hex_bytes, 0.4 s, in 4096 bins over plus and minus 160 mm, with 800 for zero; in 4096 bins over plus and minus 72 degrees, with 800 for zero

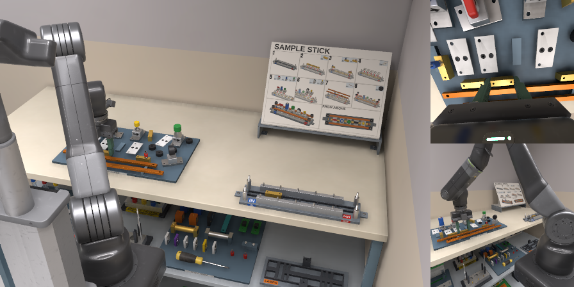R -401 900 1361, 0 100 0, 96 -1 -27, 49. Base. Camera 933, -1 54 84, 100 1 0

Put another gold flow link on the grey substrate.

7FA819800800800800A77800800800
